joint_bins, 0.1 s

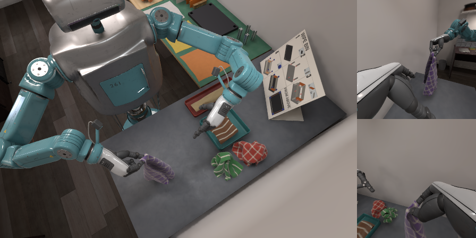R joints 74 52 -57 121 65 -58 83, 495 -88 1137, 0 71 -71, 100 1 0, 0, tips 16 42 123, 17 52 124, 7 45 63. L joints 74 44 -44 91 105 -82 10, 484 150 1143, -40 -41 -82, -71 70 0, 71, tips 15 12 123, 16 -105 124, 6 -43 74. Torso joints 335. Base. Camera 719 -42 1781, -40 19 -90, 52 86 -5

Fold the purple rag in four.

128 128 128 128 128 128 128 0 128 128 128 128 128 128 128 128 128 128 128 128 128 128 128 128 189 128 128 128 128 128 128 128 128 128 128 128 128 128
